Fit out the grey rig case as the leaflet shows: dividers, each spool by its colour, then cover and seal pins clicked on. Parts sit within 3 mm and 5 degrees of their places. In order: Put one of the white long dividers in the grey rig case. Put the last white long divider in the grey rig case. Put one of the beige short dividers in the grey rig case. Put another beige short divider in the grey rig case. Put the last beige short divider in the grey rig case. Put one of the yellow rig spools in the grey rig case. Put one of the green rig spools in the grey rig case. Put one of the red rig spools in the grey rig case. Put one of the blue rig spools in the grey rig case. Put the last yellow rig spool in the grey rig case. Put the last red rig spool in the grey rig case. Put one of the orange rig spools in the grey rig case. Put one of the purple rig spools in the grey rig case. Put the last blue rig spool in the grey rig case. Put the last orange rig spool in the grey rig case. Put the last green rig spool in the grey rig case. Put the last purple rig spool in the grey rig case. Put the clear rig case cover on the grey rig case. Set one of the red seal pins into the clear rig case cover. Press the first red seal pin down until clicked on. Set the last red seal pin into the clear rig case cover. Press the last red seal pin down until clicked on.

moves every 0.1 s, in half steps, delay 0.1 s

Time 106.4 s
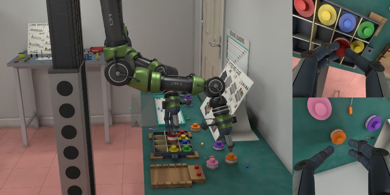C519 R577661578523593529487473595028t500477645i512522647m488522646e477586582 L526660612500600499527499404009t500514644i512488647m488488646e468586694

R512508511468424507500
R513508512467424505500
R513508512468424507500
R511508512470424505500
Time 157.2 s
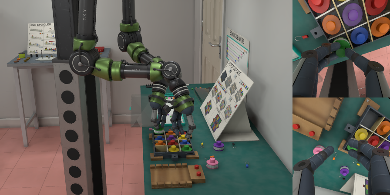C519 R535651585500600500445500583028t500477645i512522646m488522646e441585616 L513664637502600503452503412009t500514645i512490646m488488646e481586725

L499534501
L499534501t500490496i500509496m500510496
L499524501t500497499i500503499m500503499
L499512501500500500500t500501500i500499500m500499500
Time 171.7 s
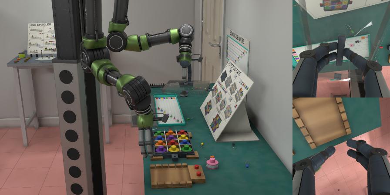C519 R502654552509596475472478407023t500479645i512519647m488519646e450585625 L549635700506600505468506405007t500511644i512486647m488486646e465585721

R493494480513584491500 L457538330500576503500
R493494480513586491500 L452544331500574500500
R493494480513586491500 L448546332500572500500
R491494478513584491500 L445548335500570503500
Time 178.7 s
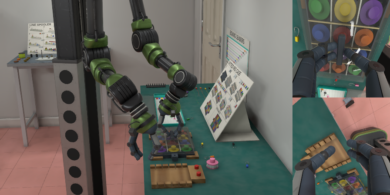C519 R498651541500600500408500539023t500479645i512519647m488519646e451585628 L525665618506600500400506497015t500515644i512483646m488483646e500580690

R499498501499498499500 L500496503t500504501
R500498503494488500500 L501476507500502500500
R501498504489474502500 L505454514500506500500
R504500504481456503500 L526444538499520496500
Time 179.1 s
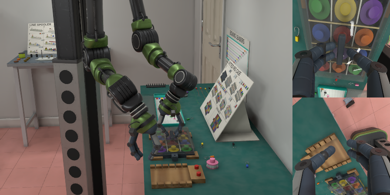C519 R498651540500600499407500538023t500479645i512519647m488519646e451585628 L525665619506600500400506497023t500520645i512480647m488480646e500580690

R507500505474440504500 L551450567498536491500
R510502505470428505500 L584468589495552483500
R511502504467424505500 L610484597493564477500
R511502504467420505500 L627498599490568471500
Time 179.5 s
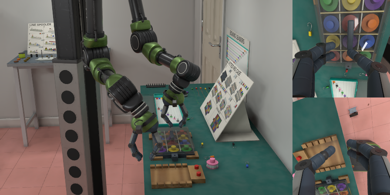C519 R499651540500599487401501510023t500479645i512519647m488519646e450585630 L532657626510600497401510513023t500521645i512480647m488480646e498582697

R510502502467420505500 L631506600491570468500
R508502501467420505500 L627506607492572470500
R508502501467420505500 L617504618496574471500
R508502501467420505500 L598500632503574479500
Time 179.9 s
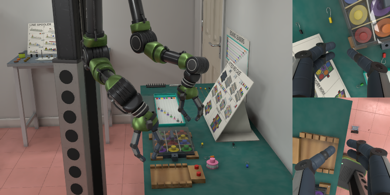C519 R501652540506595470406496467023t500479645i512519647m488519646e449584631 L553657642521597485415526547023t500521645i512480647m488480646e498584704

R508502501467420505500 L579496647511574488500
R508502501467420505500 L554490658519570497500
R507502499467420505500 L535486664525566502500
R507504499467420505500 L518482665529562506500
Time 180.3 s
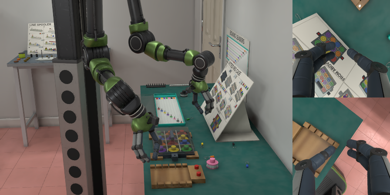C519 R502652540519589459428484432023t500479645i512519647m488519646e450584631 L567656663522595478443531576023t500521645i512480647m488480646e496585711

R507504499467420505500 L507480665532558512500
R507504499468420507500 L496478658532554515500
R509502498467420508500 L489478648532546518500
R509502498467420508500 L484480624526538517500
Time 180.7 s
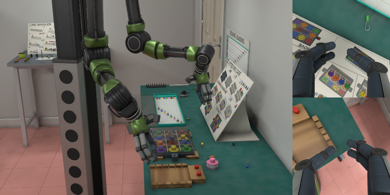C519 R504653539536582455464468412023t500479645i512519647m488519646e451585629 L569653689511599487470516594023t500521645i512480647m488480646e491586716

R507502496466420506500 L484484597522528516500
R507504496467420505500 L488490562
R507504496467420505500 L492494531510508505500
R507502496468420507500
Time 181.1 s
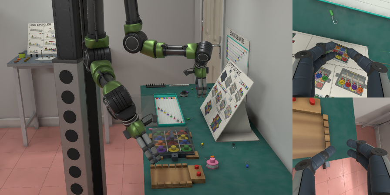C519 R506653539553575460505450413023t500479645i512519647m488519646e452585626 L567651706500600498487502599023t500521645i512480647m488480646e488586719

R509502498468420507500
R513504499467420508500 L499500501
R517504504467420508500
R521506508467420508500
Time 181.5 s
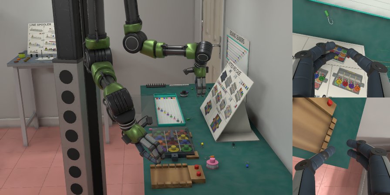C519 R508654538565571474541437434023t500479645i512519647m488519646e453586622 L566651707500600500488500599023t500521645i512480647m488480646e488586719

R525506513468420509500
R529508517468420509500
R533508519467420511500
R534510521468420512500
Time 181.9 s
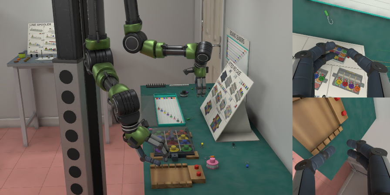C519 R512655540570571491566431470023t500479645i512519647m488519646e454586619 L566651707500600500488500599023t500521645i512480647m488480646e488586719

R535510522468420512500
R535508522468420512500
R537508524467420511500
R537508524468422509500
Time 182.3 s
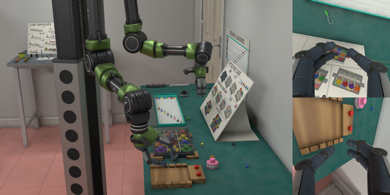C519 R518657544565575509574434514023t500479645i512519647m488519646e455586616 L566651707500600500488500599023t500521645i512480647m488480646e488586719

R538510525468422509500
R538510525468422512500
R538510525468420512500
R538508525468420512500
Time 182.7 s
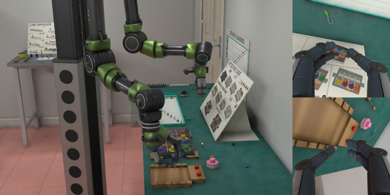C519 R524659548554582521562445556023t500479645i512519647m488519646e455586615 L566651707500600500488500599023t500521645i512480647m488480646e488586719

R538508525468420509500
R538508525468420509500
R538508528468420509500
R538508528467420511500
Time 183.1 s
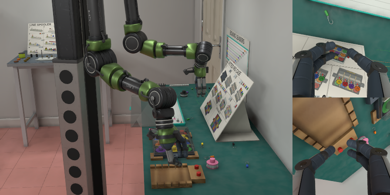C519 R530660552537589527533460586023t500479645i512519647m488519646e456586613 L566651707500600500488500599023t500521645i512480647m488480646e488586719

R538508528468422509500
R539510527468422509500
R538510528468422509500
R538510528467420511500
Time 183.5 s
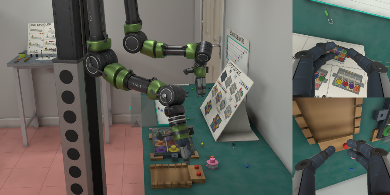C519 R536662556521595523494478597023t500479645i512519647m488519646e457586613 L566651707500600500488500599023t500521645i512480647m488480646e488586719

R538510528468420509500
R537508526470422511500
R534508526471428510500
R528506523475440508500
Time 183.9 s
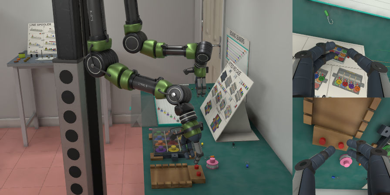C519 R542664560506599512453493588023t500479645i512519647m488519646e458586612 L566651707500600500488500599023t500521645i512480647m488480646e488586719

R522506518481452506500
R513504512489470502500
hold
hold
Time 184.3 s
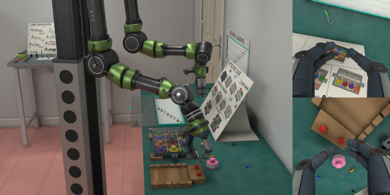C519 R546665563500600501429500571023t500479645i512519647m488519646e458586612 L566651707500600500488500599023t500521645i512480647m488480646e488586719

hold
R499498501500500500500
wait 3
R499498499
L499498499
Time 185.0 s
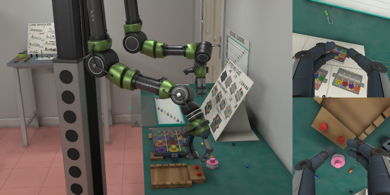C519 R546665563500600500428500569023t500479645i512519647m488519646e458586612 L566651707500600500488500599023t500521645i512480647m488480646e488586719

hold
hold
hold
L499500501
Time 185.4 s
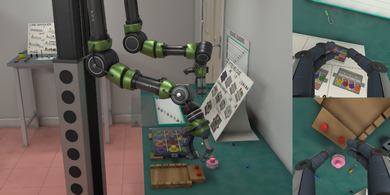C519 R546665563500600500428500569023t500479645i512519647m488519646e458586612 L566651707500600500488500599023t500521645i512480647m488480646e488586719

hold
R499508501
R499522501
R499536501
R497542500
R497536500t500504500i500495500m500495500
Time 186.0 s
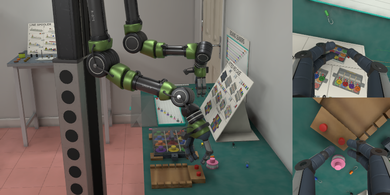C519 R546668563500600500428500569023t500479645i512519647m488519646e459586612 L567651707500600500488500599023t500521645i512480647m488480646e488586719

R497522500
R499510501t500504500i500495500
Rt500504500i500495500m500495500
Rt500504500i500495500m500495500
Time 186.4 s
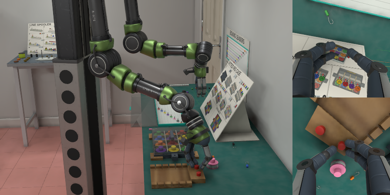C519 R546673563500600500428500569016t500483645i512516647m488515646e461586611 L567651707500600500488500599023t500521645i512480647m488480646e488586719

Rt500504500i500495500
Rt500502500i500498500m500495500
Rt500499500i500500499m500495500
Rm500495500
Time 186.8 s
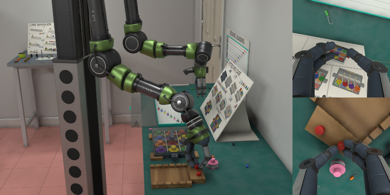C519 R546673563500600500428500569009t500486645i512513647m488510647e461586611 L566651707500600500488500599023t500521645i512480647m488480646e488586719

Rm500495500
Rt500504499i500496499m500499499
Rt500508497i500492498m500498498
Rt500511496i500490497m500497498
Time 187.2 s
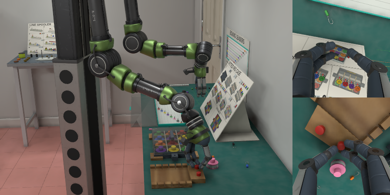C519 R546673563500600500428500569007t500485645i512514646m488506646e461586611 L567651707500600500488500599023t500521645i512480647m488480646e488586719

Rm500495497
Rt500508497m500496498
Ri500491497
R499494501
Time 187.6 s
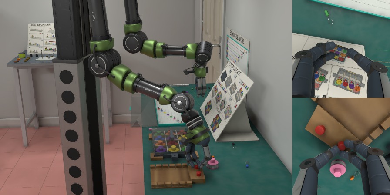C519 R546673563500600500428500569002t500489644i512513646m488502643e461586611 L567651707500600500488500599023t500521645i512480647m488480646e488586719

R497482500
R497466505
R496450514500498500500i500489496
R490444540501492501500
